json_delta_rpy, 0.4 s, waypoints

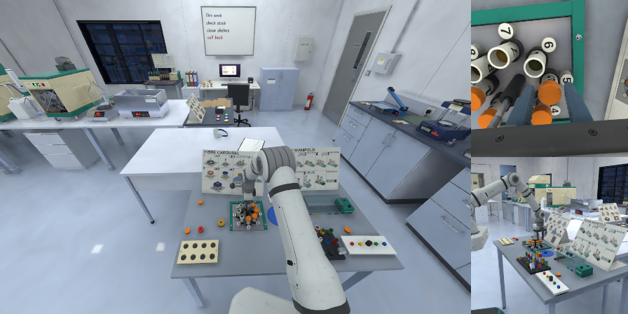R 595 275 66, 0 0 -100, 95 31 0, 38. Base. Camera 7 175 857, 77 22 -60, 28 -96 0

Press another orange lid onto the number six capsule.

{"arm": {"position": {"x": 0.2, "y": 1.8, "z": 21.0}, "rotation": {"roll": -0.2, "pitch": 0.0, "yaw": 1.0}, "grip": 0.34}}
